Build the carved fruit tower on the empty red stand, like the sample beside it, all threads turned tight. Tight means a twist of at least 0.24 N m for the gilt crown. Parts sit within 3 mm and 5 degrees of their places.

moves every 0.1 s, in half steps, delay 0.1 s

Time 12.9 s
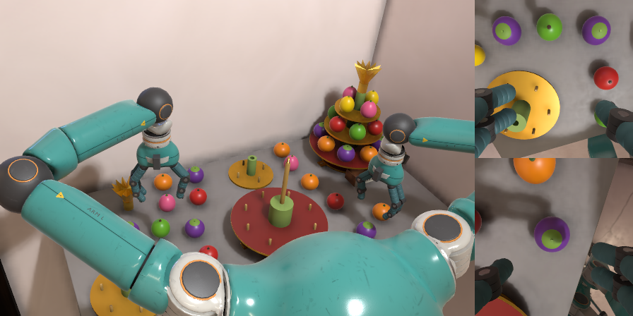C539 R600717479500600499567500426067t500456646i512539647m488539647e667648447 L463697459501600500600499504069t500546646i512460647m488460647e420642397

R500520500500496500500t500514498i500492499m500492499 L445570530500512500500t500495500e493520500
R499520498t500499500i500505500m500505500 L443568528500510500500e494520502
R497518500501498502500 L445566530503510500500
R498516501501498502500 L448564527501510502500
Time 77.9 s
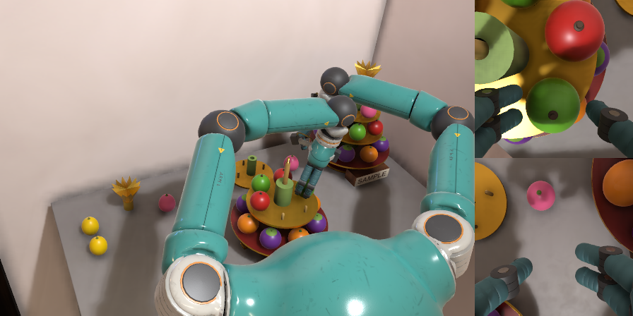C539 R565708531493598518596501529036t500473646i512526647m488526646e629652477 L555703485482598507536500593055t500537646i512465647m488465647e500642446

L498450497t500502500i500498500m500498500
L490450480501498504500
L480456457502494506500
R500500500 L470472435503490510500
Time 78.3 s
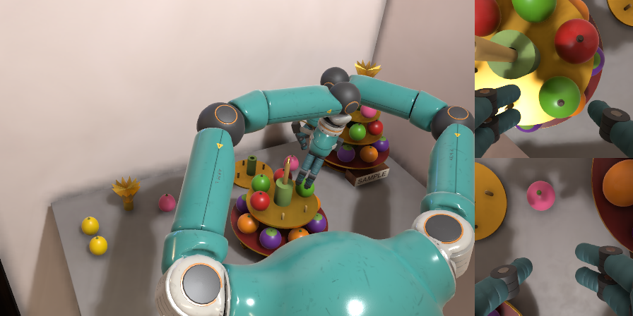C539 R565708531493598518596501529036t500473646i512526647m488526646e629652477 L554694482480598508535500594058t500538646i512463647m488463647e499638444

L460488417504490512500
L455502411502490513500
L452510414502488513500e462470483
L448520419501488512500
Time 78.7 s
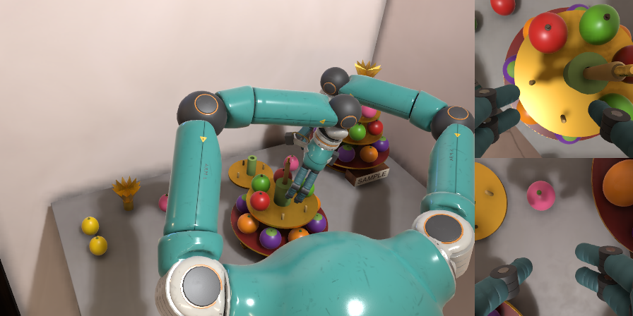C539 R565708531493598518596501529036t500473646i512526647m488526646e629652477 L543692462470595509526499596059t500539646i512463647m488463647e488628440

L443528425501488512500
L438536432500488513500
L436544438501488514500
L433550445501488514500
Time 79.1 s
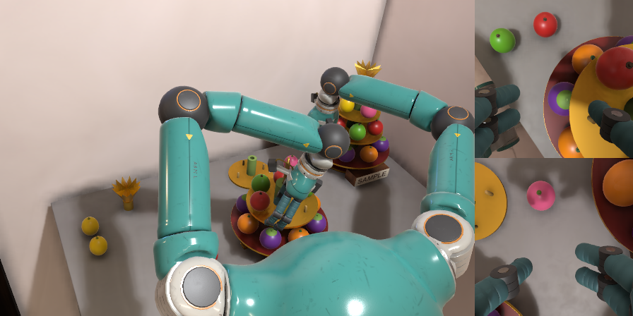C539 R565708531493598518596501529036t500473646i512526647m488526646e629652477 L531699448462592508519499598059t500539646i512463647m488463647e482627439

L432552451500488513500
L433556455500488513500
L431558459500488513500e482516503
L433558461500490513500
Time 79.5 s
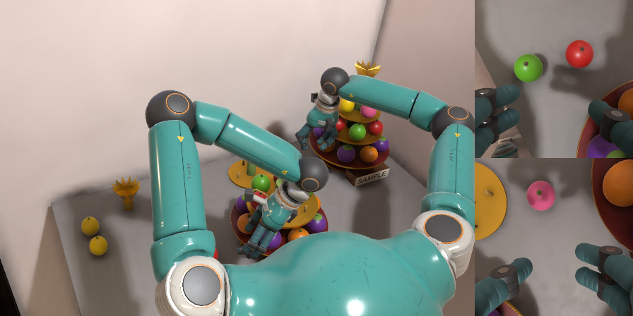C539 R565708531493598518596501529036t500473646i512526647m488526646e629652477 L514713437451587505509500600059t500539646i512463647m488463647e475630439

L438556464501490512500
L448548472500490510500
L459536479499494508500
L479518489
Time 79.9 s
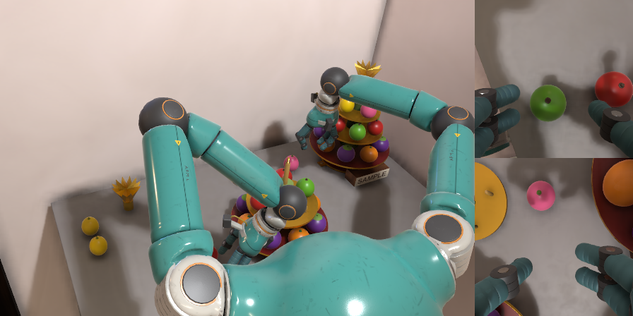C539 R565708531493598518596501529036t500473646i512526647m488526646e629652477 L503722431445583502503500600059t500539646i512463647m488463647e472634441

L495504496
L500500500500498500500
hold
L500504500
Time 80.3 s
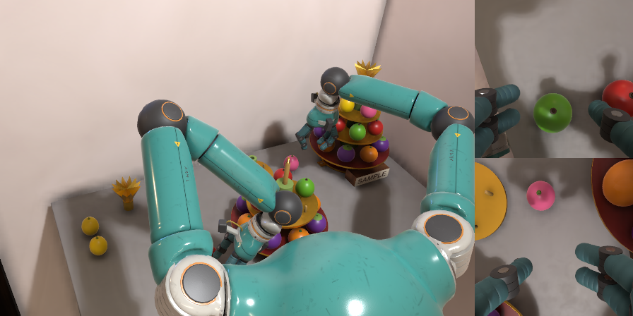C539 R565708531493598518596501529036t500473646i512526647m488526646e629652477 L501724430444583501502500600059t500539646i512463647m488463647e471636441

L501524502
L501546502
L500554500
L500552500t500496500i500504500m500504500
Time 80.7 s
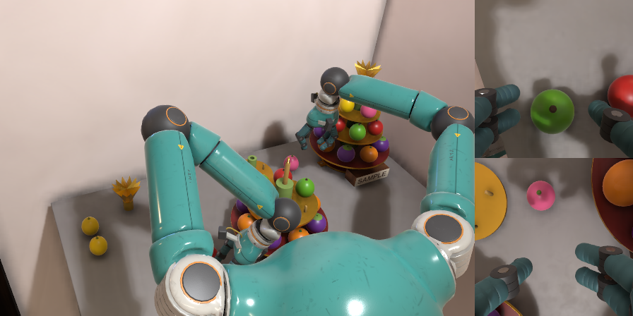C539 R565708531493598518596501529036t500473646i512526647m488526646e629652477 L501730430444583501501500600059t500539646i512463647m488463647e472640443

L502542499t500495500i500505500m500505500
L502530499t500495500i500505500m500505500
L500514500t500495500i500505500m500505500
Lt500495500i500505500m500505500
